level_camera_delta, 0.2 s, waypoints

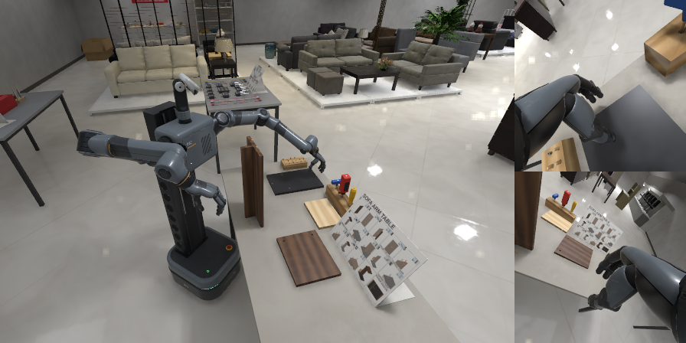R -182 643 728, 2 100 -1, 100 -2 5, 45, tips 17 16 124, 26 78 124, 6 78 124, -15 78 121. L 385 997 1500, -25 97 -5, -94 -25 -23, 73, tips 17 -2 124, 28 -91 125, 6 -92 125, -17 -91 121. Base. Camera 1799, -1 56 83, 100 1 0

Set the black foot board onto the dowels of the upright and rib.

R500500500t500500500i500500500r500500500 L500524500500500499500t500500500i500500500m500500500r500500500 B500500500
